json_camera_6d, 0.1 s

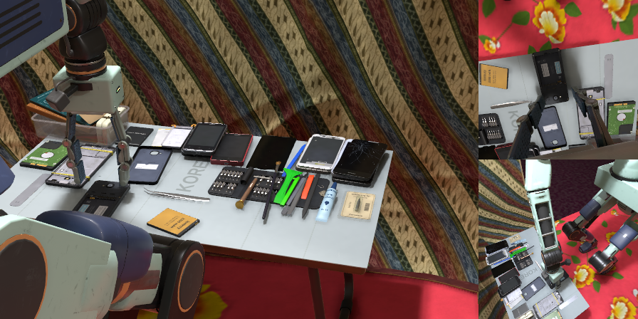R -235 20 1241, 3 88 48, -99 -4 15, 66. Camera 644, -2 -88 -48
{"arm": {"position": [-0.235, 0.020, 1.241], "rotation": [-0.152, 0.481, -0.864, -0.988, -0.045, 0.149], "gripper": 0.066}}

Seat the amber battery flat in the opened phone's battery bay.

{"arm": {"position": [-0.221, 0.018, 1.225], "rotation": [-0.028, 0.511, -0.859, -0.998, 0.029, 0.049], "gripper": 0.066}}
